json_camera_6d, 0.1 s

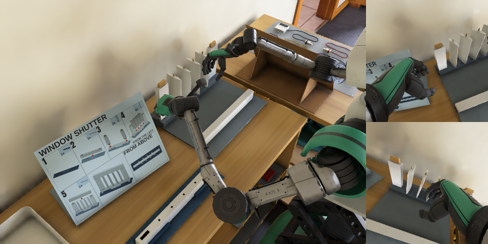R 116 -190 1512, -21 82 54, -75 -49 45, 44, tips 15 17 124, 21 76 125, 4 76 125, -13 77 122, -27 78 109. L -34 -34 1359, 15 41 90, 78 50 -36, 45, tips 15 -17 125, 21 -76 126, 4 -77 126, -12 -77 121, -28 -79 109. Base. Camera 1174, 0 -69 -72
{"right": {"position": [0.116, -0.190, 1.512], "rotation": [-0.630, 0.307, -0.713, -0.747, -0.489, 0.450], "gripper": 0.044, "thumb": [0.015, 0.017, 0.124], "index": [0.021, 0.076, 0.125], "middle": [0.004, 0.076, 0.125], "ring": [-0.013, 0.077, 0.122], "little": [-0.027, 0.078, 0.109]}, "left": {"position": [-0.034, -0.034, 1.359], "rotation": [0.601, -0.759, 0.249, 0.785, 0.501, -0.365], "gripper": 0.045, "thumb": [0.015, -0.017, 0.125], "index": [0.021, -0.076, 0.126], "middle": [0.004, -0.077, 0.126], "ring": [-0.012, -0.077, 0.121], "little": [-0.028, -0.079, 0.109]}, "base": [0.000, 0.000, 0.000]}

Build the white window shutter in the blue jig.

{"right": {"position": [0.120, -0.242, 1.529], "rotation": [-0.625, 0.312, -0.715, -0.747, -0.506, 0.432], "gripper": 0.044, "thumb": [0.015, 0.018, 0.124], "index": [0.021, 0.076, 0.125], "middle": [0.004, 0.076, 0.125], "ring": [-0.013, 0.077, 0.122], "little": [-0.027, 0.079, 0.109]}, "left": {"position": [-0.036, -0.077, 1.366], "rotation": [0.594, -0.762, 0.257, 0.794, 0.504, -0.341], "gripper": 0.045, "thumb": [0.015, -0.017, 0.125], "index": [0.021, -0.077, 0.126], "middle": [0.004, -0.077, 0.126], "ring": [-0.012, -0.076, 0.121], "little": [-0.027, -0.079, 0.109]}, "base": [0.000, 0.000, 0.000]}
